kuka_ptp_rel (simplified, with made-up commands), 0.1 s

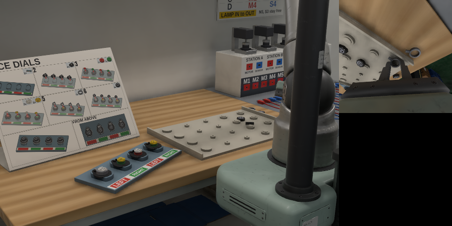R joints 41 40 -10 105 17 58 -14, 344 -306 32, -12 36 -92, -76 -64 -15, 27. Torso joints 508. Base. Camera -608 863 507, 77 -56 -29, -59 -81 0

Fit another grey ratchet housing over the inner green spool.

PTP_REL {A1 -0.18, A2 -1.19, A3 -0.21, A4 -0.11, A5 -0.32, A6 1.24, A7 0.38}
GRIP(16.7)
